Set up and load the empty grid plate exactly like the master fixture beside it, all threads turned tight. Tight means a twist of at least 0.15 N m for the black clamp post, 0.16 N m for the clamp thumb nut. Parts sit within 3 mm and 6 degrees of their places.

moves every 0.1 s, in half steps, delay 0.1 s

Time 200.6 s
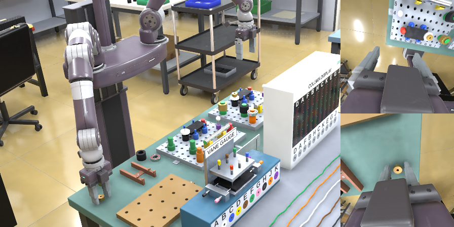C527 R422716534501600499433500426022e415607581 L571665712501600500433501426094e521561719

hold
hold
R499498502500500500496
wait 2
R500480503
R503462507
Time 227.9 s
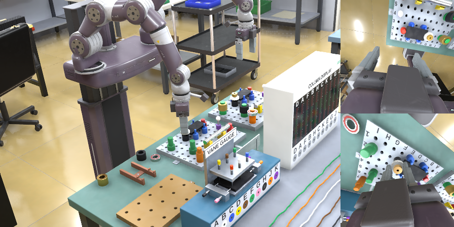C527 R496702614501600499485501599032e464584629 L571666712501600500433500426094e521561719

R497498500500388500500
R497498500500386500500
R497498500500388500500
R498498499500388500500
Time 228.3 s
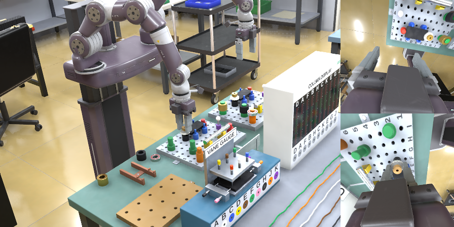C527 R496702614501600499415501552032e464583629 L571666712501600500433500426094e521561719

R498498499500386500500
R497498500500388500500
R497498500500386500500
R497500500502388501500
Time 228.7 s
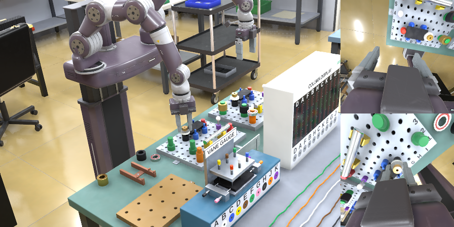C527 R496702614501600499405501467032e464583629 L571666712501600500433500426094e521561719

R497500500502388501500
R497498500500386500500
R496498499500388500500
R496498499500386500500
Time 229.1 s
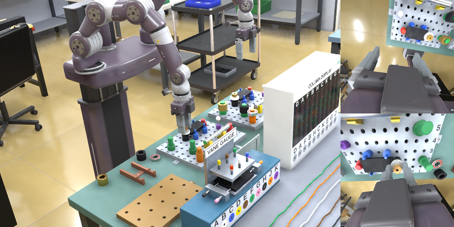C527 R496702614500600500464500407032e464583629 L571666712501600500433500426094e521561719

R498498499500386500500
R498498499500388500500
R497500500500386500500
R497500500500386500500
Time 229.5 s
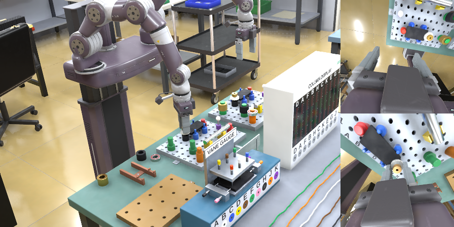C527 R496702614500600500549500413032e464584629 L571666712501600500433500426094e521561719

R497498500500388500500
R497498500500388500500
R497498500500386500500
R497498500500386500500
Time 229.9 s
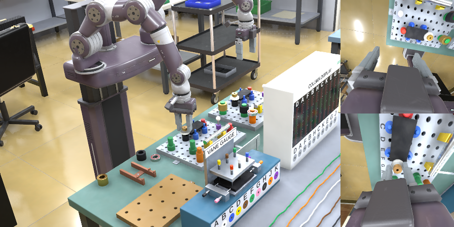C527 R496702614500600499598500482032e464584629 L571666712501600500433500426094e521561719

R497498498500388500500
R497498498500388500500
R497498500500386500487
R497498500500418500500
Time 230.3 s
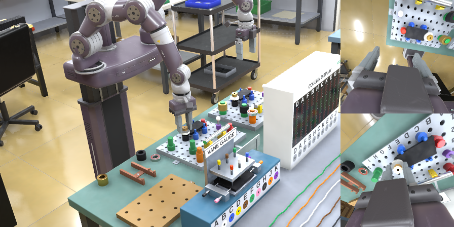C527 R496702614500600499577501564023e464583629 L571666712501600500433500426094e521561719

R496498499500464500500
R496498499501522498500
R496500499500578500500
R496500499500606500500
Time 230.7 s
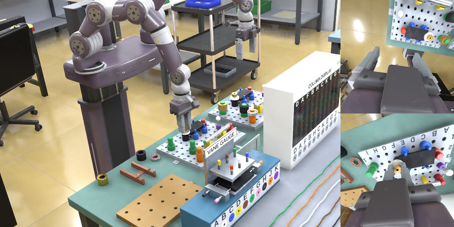C527 R496702614500600499584500555023e464583629 L571666712501600500433500426094e521561719

R496500499500616500500
R496500499500614500500
R496500499500612500500
R497500500500612500500
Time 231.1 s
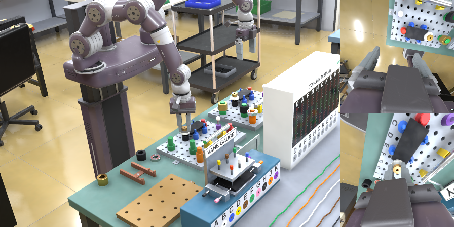C527 R496702614500600500595500469023e464584629 L571666712501600500433500426094e521561719

R497500500500612500500
R497500500500614500500
R497500500500614500500
R497500500500614500500
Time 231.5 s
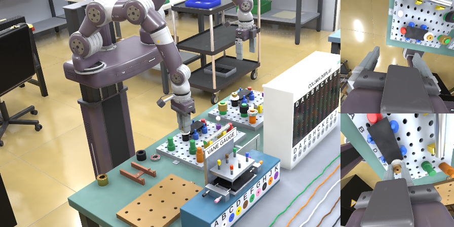C527 R496702614500600500527500404023e464584628 L571666712501600500433500426094e521561719

R497500500500614500500
R498500499500612500500
R498500499500614500500
R497500498498614499500
